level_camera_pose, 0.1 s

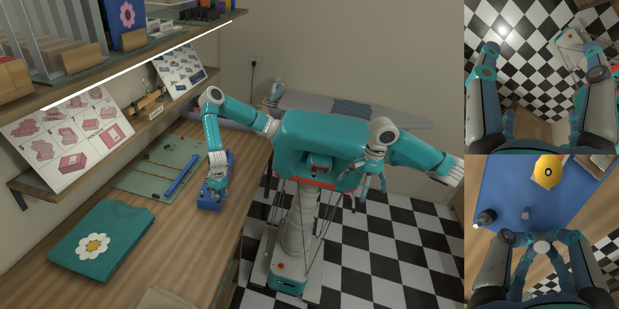R -34 877 890, 1 100 0, 91 -1 -41, 16, tips 0 -15 121, 15 0 122, 0 15 121, -14 0 122. L 465 609 694, 0 100 -1, -95 0 31, 126, tips 0 73 123, 73 0 123, 0 -73 123, -73 0 123. Base. Camera 1773, 2 58 81, 100 -4 0
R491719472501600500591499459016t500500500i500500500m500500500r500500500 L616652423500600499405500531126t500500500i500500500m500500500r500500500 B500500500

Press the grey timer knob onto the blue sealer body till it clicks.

R491719473501600500591499459004t500499500i501500500m500501500r499500500
